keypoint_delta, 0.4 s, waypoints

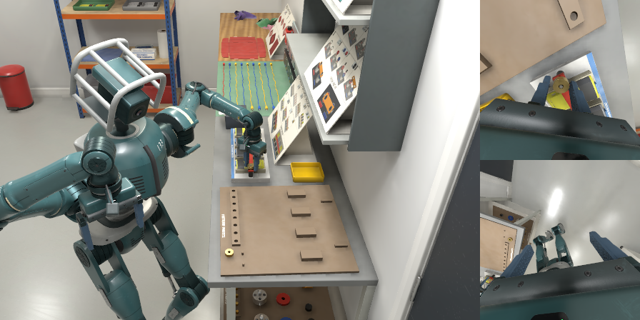R -277 691 724, 0 100 0, -80 0 -60, 110. L 56 1013 1453, 0 100 0, -78 0 63, 37. Base. Camera 1094, 1 56 83, 100 -1 0

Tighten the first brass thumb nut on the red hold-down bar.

R501501500499500501500499498 L499500500490500453514500547 B500500500
